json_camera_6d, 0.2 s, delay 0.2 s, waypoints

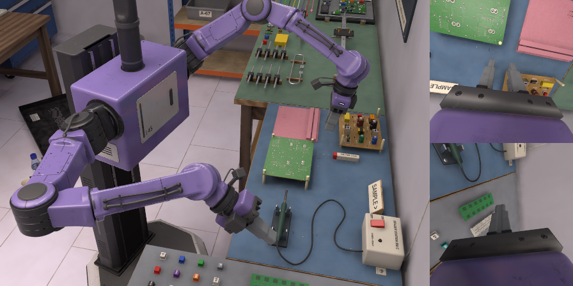R 124 211 1040, 75 62 24, 62 -53 -58, 0. L 365 -62 1461, -16 77 62, 22 -59 78, 30. Base. Camera 1748, -1 -80 -60
{"right": {"position": [0.124, 0.211, 1.040], "rotation": [0.231, -0.587, 0.776, 0.620, -0.526, -0.583], "gripper": 0.000}, "left": {"position": [0.365, -0.062, 1.461], "rotation": [-0.961, -0.265, 0.076, 0.223, -0.587, 0.778], "gripper": 0.030}, "base": [0.000, 0.000, 0.000]}

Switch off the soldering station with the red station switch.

{"done": true}
